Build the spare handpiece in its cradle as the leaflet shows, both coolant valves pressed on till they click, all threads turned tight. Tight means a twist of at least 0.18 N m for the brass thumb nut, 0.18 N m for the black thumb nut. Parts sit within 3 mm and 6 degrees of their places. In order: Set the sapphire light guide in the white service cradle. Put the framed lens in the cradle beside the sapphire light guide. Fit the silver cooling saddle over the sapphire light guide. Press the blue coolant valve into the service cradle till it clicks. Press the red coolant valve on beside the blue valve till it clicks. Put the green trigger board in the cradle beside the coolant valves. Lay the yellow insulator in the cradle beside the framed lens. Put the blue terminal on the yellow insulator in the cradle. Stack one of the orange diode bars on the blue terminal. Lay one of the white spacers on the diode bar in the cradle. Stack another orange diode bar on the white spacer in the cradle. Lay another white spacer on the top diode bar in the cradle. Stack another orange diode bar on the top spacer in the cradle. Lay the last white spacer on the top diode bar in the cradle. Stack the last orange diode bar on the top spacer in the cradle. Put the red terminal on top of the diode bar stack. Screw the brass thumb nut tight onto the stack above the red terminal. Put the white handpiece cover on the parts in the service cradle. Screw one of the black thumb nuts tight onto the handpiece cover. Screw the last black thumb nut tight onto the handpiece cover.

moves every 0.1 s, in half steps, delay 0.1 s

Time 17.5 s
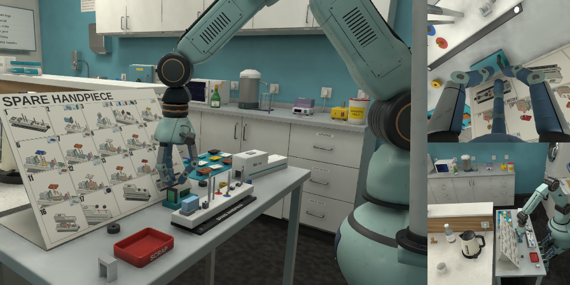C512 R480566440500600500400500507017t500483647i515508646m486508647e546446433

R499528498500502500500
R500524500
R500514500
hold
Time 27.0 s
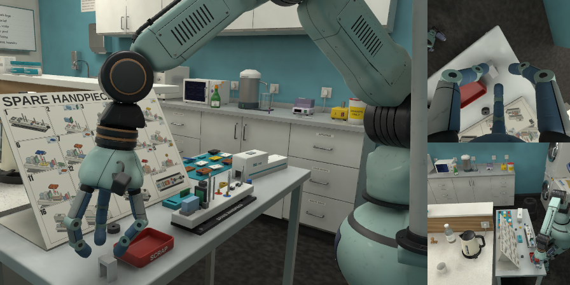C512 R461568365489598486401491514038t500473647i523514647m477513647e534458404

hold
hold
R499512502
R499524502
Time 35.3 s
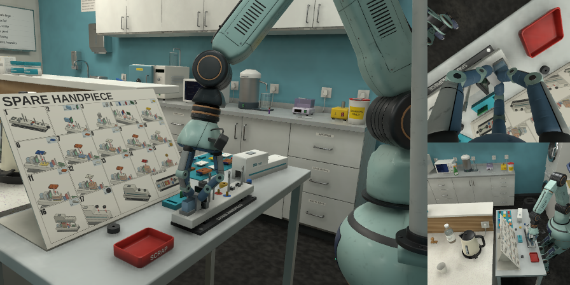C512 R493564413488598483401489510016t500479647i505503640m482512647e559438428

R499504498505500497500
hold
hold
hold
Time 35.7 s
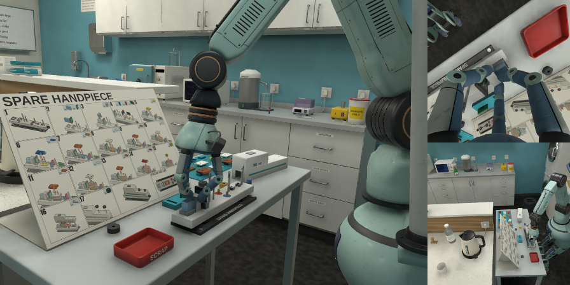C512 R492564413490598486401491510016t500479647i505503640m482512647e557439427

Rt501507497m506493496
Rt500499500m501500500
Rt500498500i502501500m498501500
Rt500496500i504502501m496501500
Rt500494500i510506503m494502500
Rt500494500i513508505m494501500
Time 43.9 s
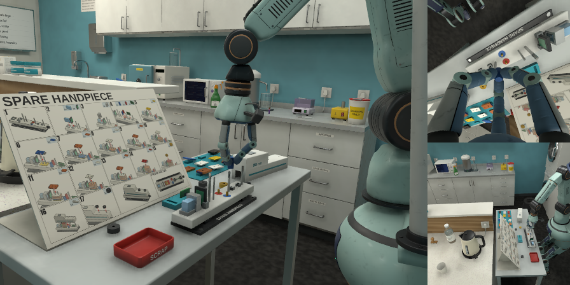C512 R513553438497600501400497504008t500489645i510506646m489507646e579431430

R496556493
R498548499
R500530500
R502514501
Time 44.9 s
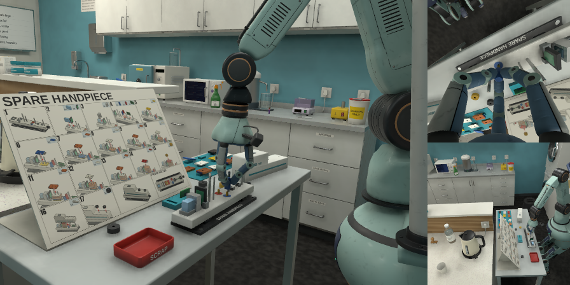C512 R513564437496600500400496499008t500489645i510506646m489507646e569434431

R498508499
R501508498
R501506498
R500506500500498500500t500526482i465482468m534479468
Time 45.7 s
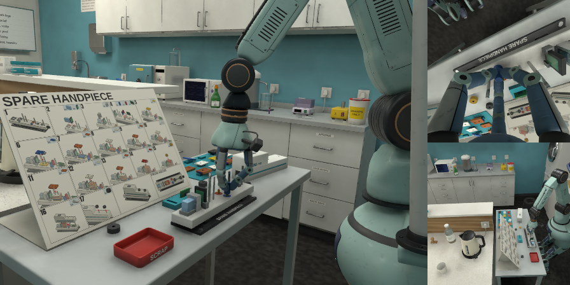C512 R513567436497600499400497499008t500489645i510506646m489506646e566435432

R500518500
R500520500
R500518500
R500518500t500527482i467480469m534481470
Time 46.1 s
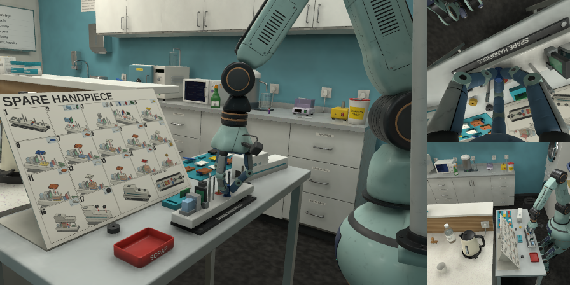C512 R513569436497600499400497499008t500489645i509506646m489506645e565435432

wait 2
R500512500
R500506500
R500500500
R500496500
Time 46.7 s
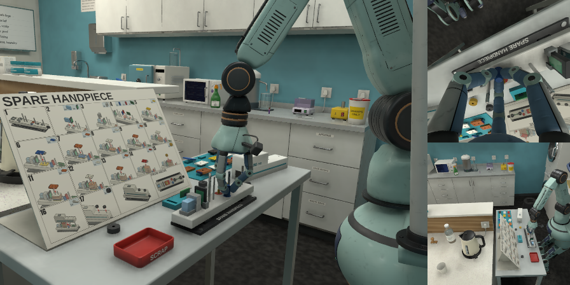C512 R513568436496600499400496499008t500489645i510506645m489507645e565435432

R500496500
hold
hold
R500500500
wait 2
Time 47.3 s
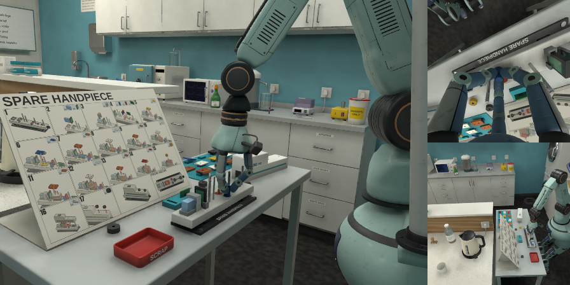C512 R513568436497600499400497499008t500488645i510506646m489507646e565435432

hold
Rt500517490i477487484m523487484
Rt500503499i496497498m504497498
Rt500498500i501501500m499501500
Rt500496500i503502500m497502500
Ri503502499
Rm498501500
hold
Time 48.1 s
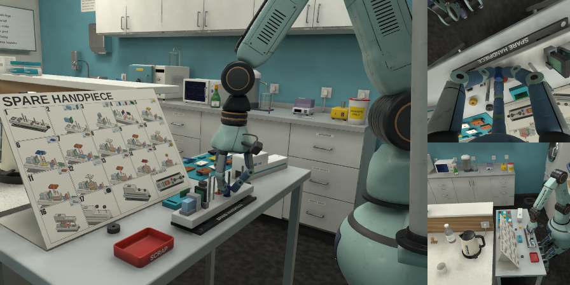C512 R513568436497600499400497499015t500484645i513508646m486508646e565435432

Rt500498500i503501500m498501500
Rt500498501i503501501
Rt500497501i502501501
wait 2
R500488500t500499500i501501500m499501500
R500472500
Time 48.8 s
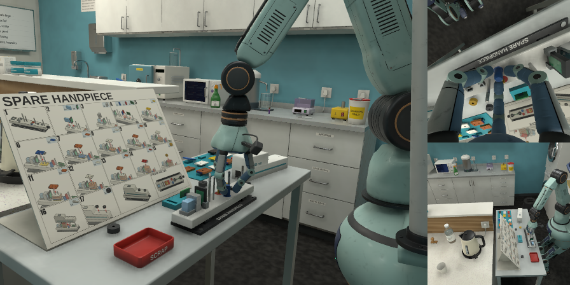C512 R513568436497600499400497499021t500481646i516509646m484509646e565435432

R500452500
R500438506
R498444522
R492460541500496500500
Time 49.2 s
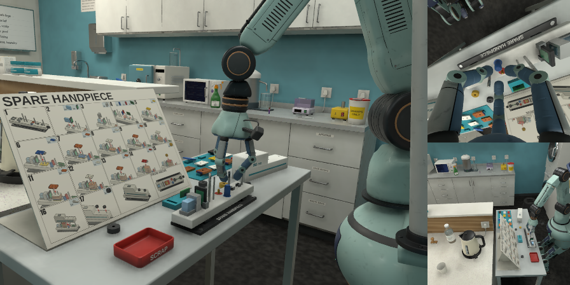C512 R513561437497600499400497499023t500480646i517510646m483510646e573432431

R485486564498494499500
R482506582498494499500
R483518595498492499500
R482522599499492502500
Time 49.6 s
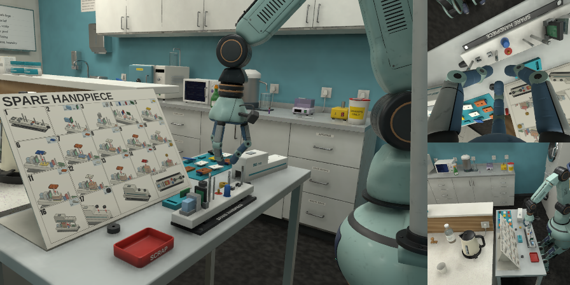C512 R510554450497600498400497495024t500480646i517510646m483510646e573433434

R480524596499492502500
R478524596499492502500
R471522594499490502500
R463522591499490502500
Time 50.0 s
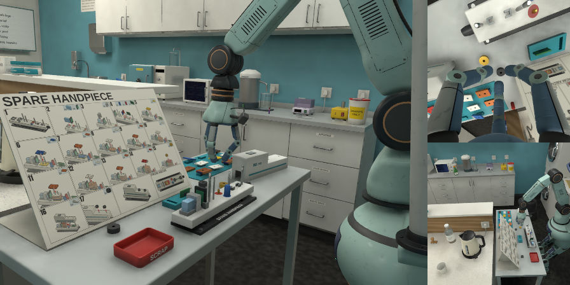C512 R506559471496600495401495489024t500480646i517510646m483510646e564438443

R453524584499492502500
R440524576499492502500
R429524565499492502500
R422524554499492502500
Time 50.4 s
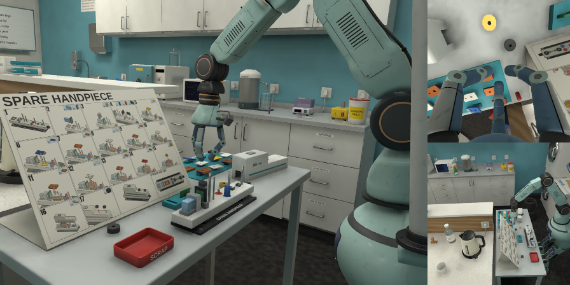C512 R495564489495600493402494482024t500480646i517510646m483510646e553447454

R412522543499492502500
R407520531499492502500
R415516519499494502500
R426514510499496504500
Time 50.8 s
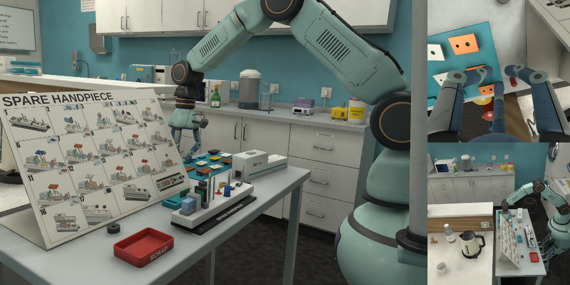C512 R479568499495600492403493477024t500480646i517510646m483510646e541462462

R446508505
R468504501501498502500
R485502500
hold
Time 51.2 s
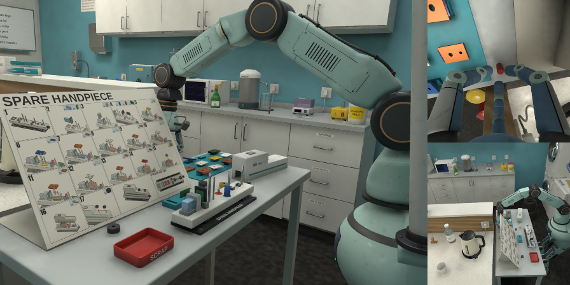C512 R465571501494599491404492474024t500480646i517510646m483510646e534471464

hold
R500500500
R500502500
R496512499
R495522496499500498500
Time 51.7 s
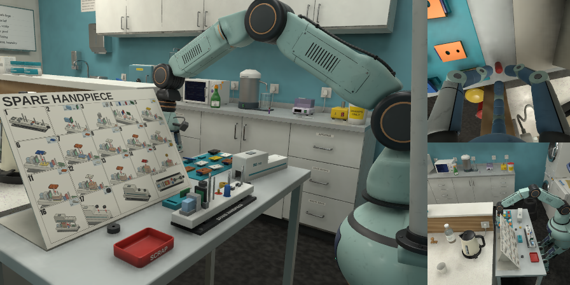C512 R464571501494599492404492474024t500480646i517510646m483510646e534471464

R497526497
R498524499
R500516500
hold
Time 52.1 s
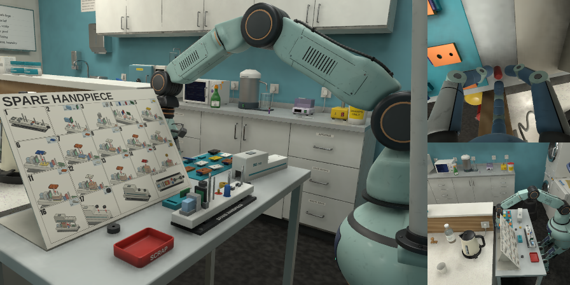C512 R463577501495599491404493474024t500480646i517510646m483510646e532475464

hold
Rt500504500i496498500m503498500
hold
Ri496498500
Rt500504500i496497500m503498500
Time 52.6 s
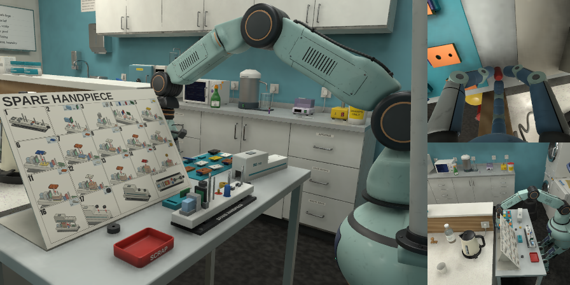C512 R463577501495599491404493474018t500484646i514508647m485509646e532475465

Rt500504500i496498500m503498500
Rt500504500i496497500m503498500
Rt500499500i500500499m504498500
Rt500506497i492495495m507496496
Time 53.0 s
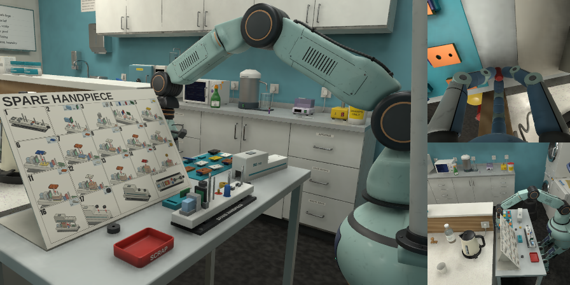C512 R463577501495599491404493474012t500486647i512507647m487508647e532475465

Rt500517490i478487484m521488485
Rt500527483i468482473m530482474
Rt500521488i474485481m524486482
hold
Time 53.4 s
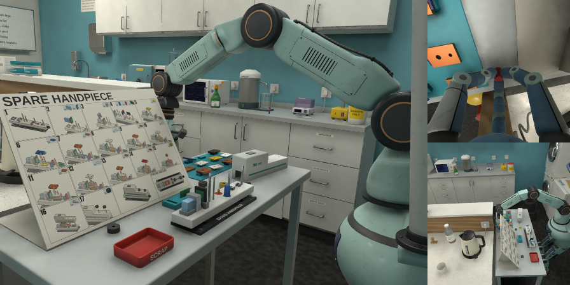C512 R463577501495599491404493474008t500488646i510506645m489506645e532475465

Rt500520488
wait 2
R511494497
R525488493500502500500
R548478487500504500500
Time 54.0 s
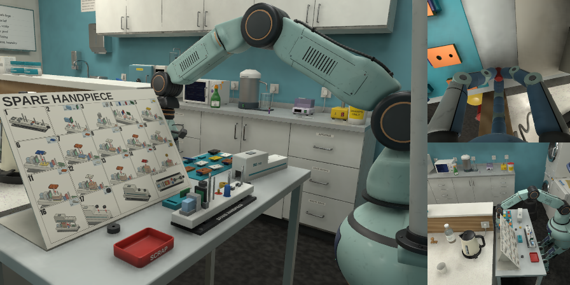C512 R464577500495599491404493474008t500488646i510506645m489507645e532474464

R566470480500506500500
R582462476502506499500t500522487i473484480m525485481
R591458473503508497500
R594456471501508498500t500524484i470483476m528483477
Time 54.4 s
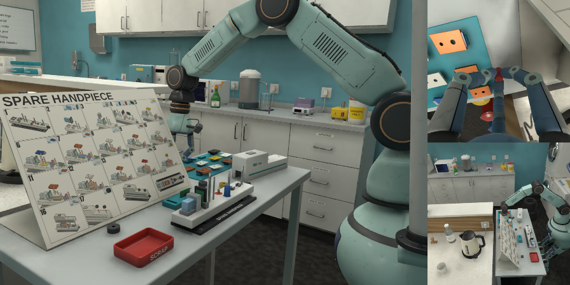C512 R478571496494600492403493477008t500488646i510506645m489506645e541460460

R594456469501508498500t500527482i468481472m531481473
R592454464501508496500t500528481i467481470m532481471
R589452459501508496500
R584452454501508496500
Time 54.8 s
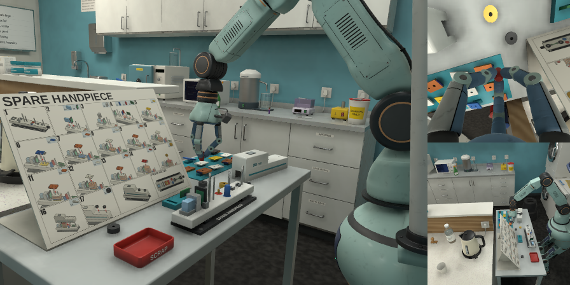C512 R496562490495600494402494483008t500488645i510506645m489506645e556445452

R578450446501510496500
R565448434501510496500
R550450423501508496500
R521454412501508498500
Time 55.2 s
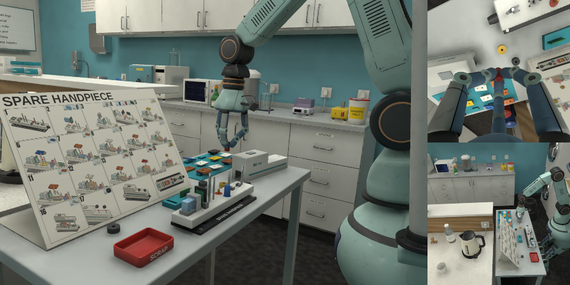C512 R513551479496600496401495489008t500488645i510506645m489506645e573434440

R495458405499508498500
R474464403499506498500
R461470405501506498500
R459474413
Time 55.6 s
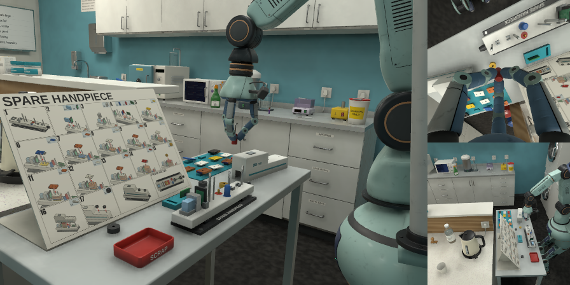C512 R516541457497600497400497496008t500488645i510506645m489507645e584430431

R462480424498504499500
R472502446
R482528468
R491560487t500526483i469482474m530481474
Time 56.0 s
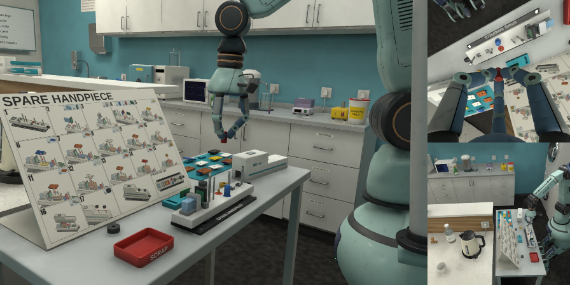C512 R509538442498600498400498498008t500488645i510506645m489507645e583430430

R497582497t500520487i475485481m524485481
R498590499t500521487i474485480m525484480
R499584498t500524484i471483476m528482476
R501560498t500527482i468482473m531481473
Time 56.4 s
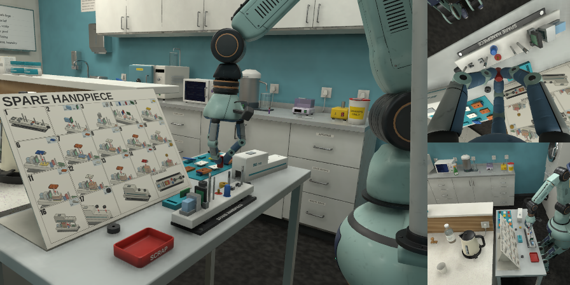C512 R508554440498600497400498499008t500488645i510506646m489506645e572433432

R500536500t500528480i467481470m532480470
R499516502t500526483i469482474m530481474
Rt500520487i475485481m524485481
Rt500520488i476486482m524485482
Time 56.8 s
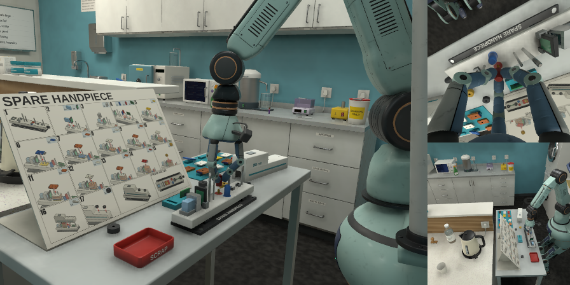C512 R507564440498600497400497499008t500488645i510506645m489506645e565435433

hold
hold
R501504498
R501506498498502501500
R502508501
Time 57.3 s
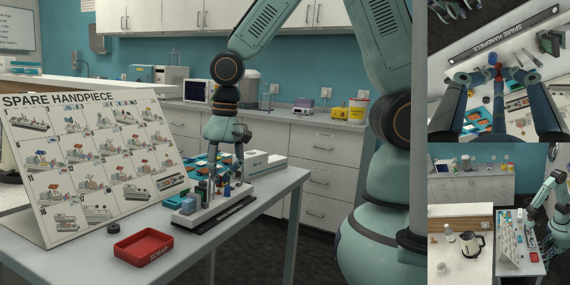C512 R508564440497600497400497499008t500488645i510506646m489506645e565435433

R501508502
R500506500
R500506500
R500506500
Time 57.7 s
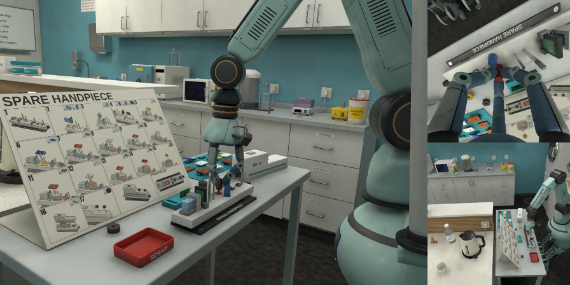C512 R508565440497600496400497500008t500488645i510506646m489506645e564436433

R500506500
R500510500
R500512500t500523485i473484478m527483478
R501514498t500525483i470482475m530482474
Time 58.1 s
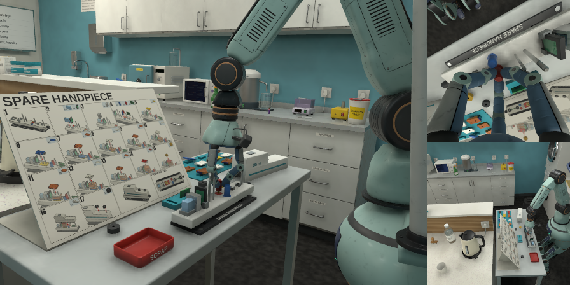C512 R508567440497600496400497500008t500488645i510506646m489506645e563436434

R501516498t500528480i467480471m532480470
R501518498i468480471
R501520498t500527481m533480470
R500522500t500526482i467480469m533481470
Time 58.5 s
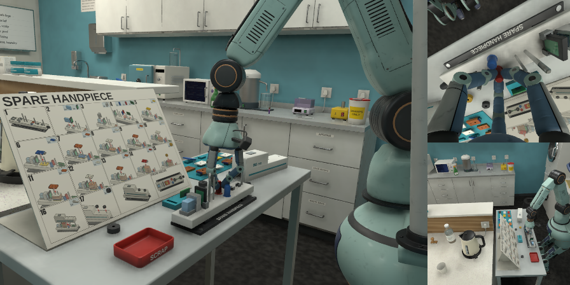C512 R508568440496600496400496500008t500489644i509507645m489506645e562437434

R501522498
hold
hold
R500512500
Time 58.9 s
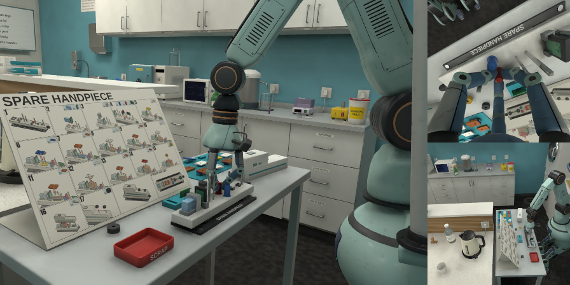C512 R508569440496600495400496500008t500489644i509507645m489506645e562437434

R500506500
R500500500
R500496500
R500496500
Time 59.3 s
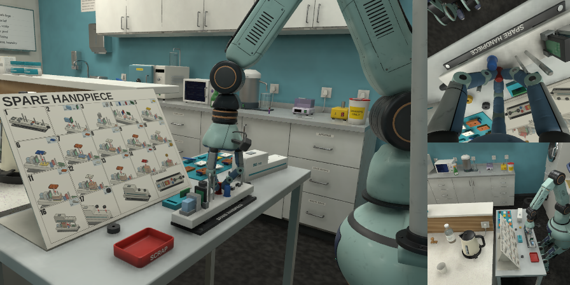C512 R508568440497600496400497500008t500489645i509507645m489506645e562437434

hold
hold
R500500500500500500500
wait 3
Rt500517490i478487484m522488485
Rt500503499i496497498m504498498
Rt500498500i501501500m499501500
Rt500497500i502501500m498501500
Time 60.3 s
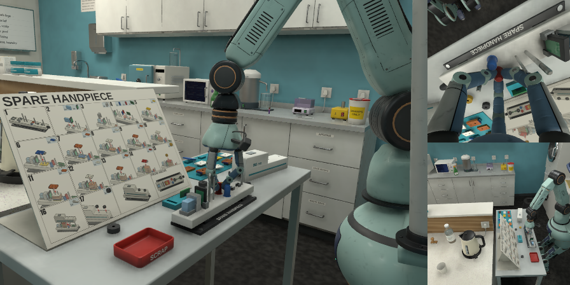C512 R508568440497600496400497500010t500488645i510507646m488507645e562437434

hold
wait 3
R501486498
R501468498500498500500
R500452500
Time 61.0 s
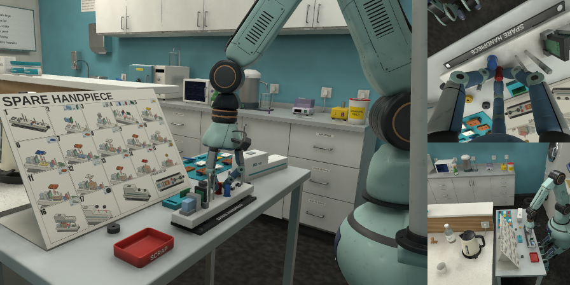C512 R507567440497600496400497500014t500485645i512509646m486508645e563437434

R498446501500502500500t500497501i502499501m499501501
R486464506500514500500t500501499i497497498m504498498
R471494514502526499500t500498501i502500501m499501501
R448524522503540497500t500504499i494496497m506496497
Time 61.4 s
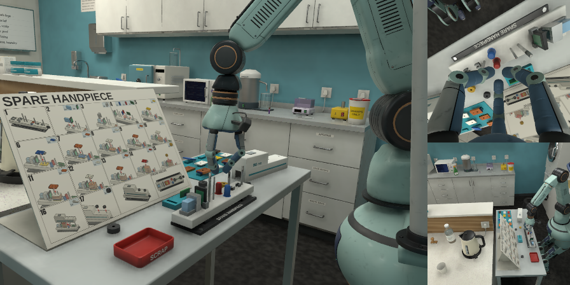C512 R507558440497600496400497501015t500484645i512508646m486508646e569434433

R431542528501552496500t500510496i487492493m513493493
R428548531501558496500t500516492i481489487m519489488
R435544531503556497500t500496502i507504503m495503503
R452532521504540499500
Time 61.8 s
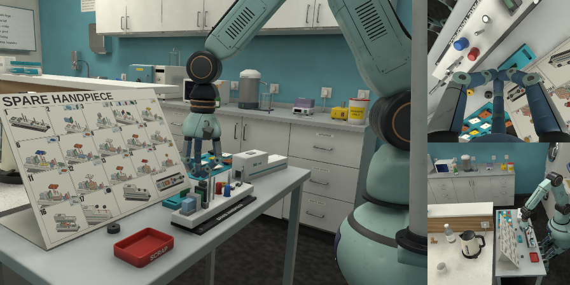C512 R493565446499600498408500539000t500491643i505502642m494503642e555441436

R471520512502524501500
R486508504502512501500
hold
hold
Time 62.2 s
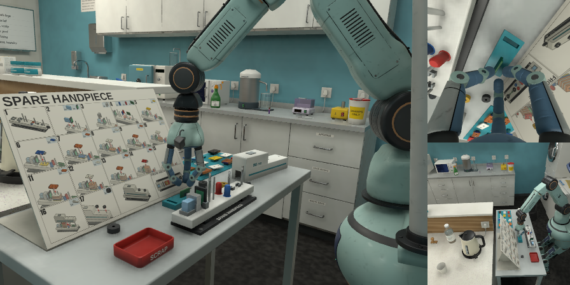C512 R486570450500600500418500558016t500484646i514508646m487507646e547446437

R500500500
R500502500
R501512498500498500500
R501520496
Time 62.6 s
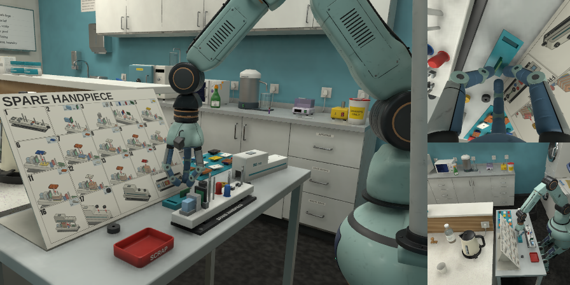C512 R486570450500600500418500557016t500483646i514508646m486508646e547446437

R501526498499498502500
R501526498
R500514500
R500504500
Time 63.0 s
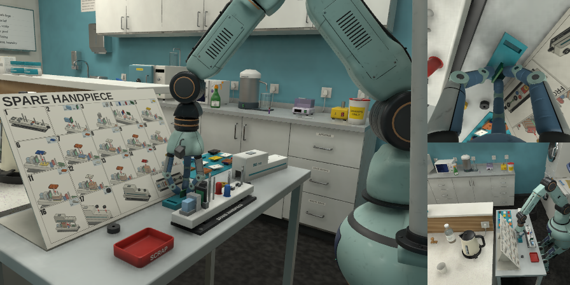C512 R486575449499600500417499556016t500483646i515508646m486508646e544448438

hold
Rt500504500i496498500m504498500
hold
Rt500504500i496498500
Rt500505500i496498500m504498500
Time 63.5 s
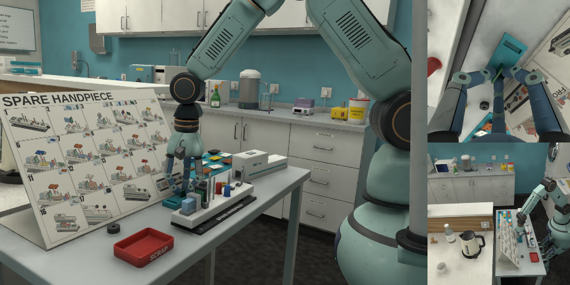C512 R486575449499600500417499556010t500487646i512507647m489506646e544449438

Ri496498500m504498500
Rt500499500i496497500
Ri495497500m499500500
Ri495496499
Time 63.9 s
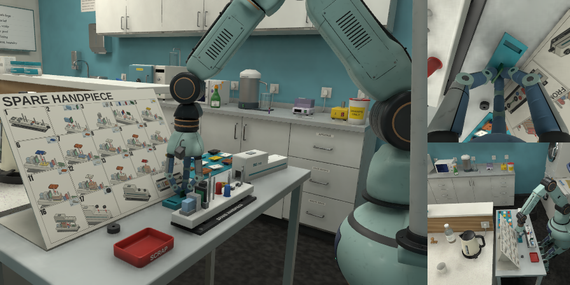C512 R486575449499600500417499556006t500487647i509506647m492506647e544448438

Rt500504499i497498498m503498498
Rt500508497i495496496m508495496
Rt500511496i491494493m512493494
Ri490493493m511493494
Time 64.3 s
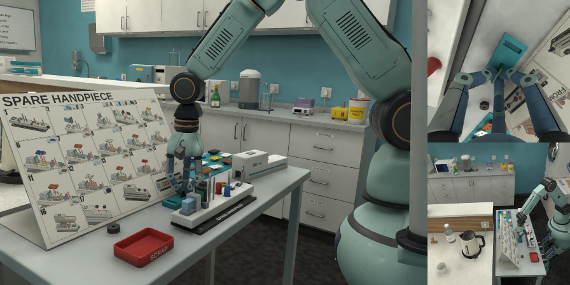C512 R486575449499600500417499556003t500488647i506504647m493505646e544449438

Rt500509496
hold
hold
R500488500
R500474500
